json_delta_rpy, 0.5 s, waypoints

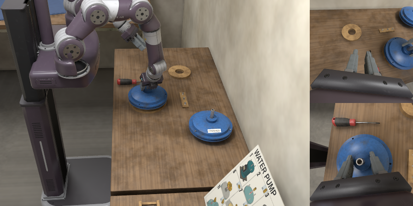R 369 5 90, -14 53 -84, 97 24 -1, 46. L 361 254 170, 68 -25 -69, -35 -94 -1, 22. Base. Camera 261 -1403 1080, 8 79 -61, 100 -9 2

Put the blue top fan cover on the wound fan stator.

{"right": {"position": {"x": -1.3, "y": 0.3, "z": -1.7}, "rotation": {"roll": -0.3, "pitch": 0.4, "yaw": 0.0}, "grip": 0.70}, "left": {"position": {"x": 0.0, "y": -0.1, "z": 0.2}}}
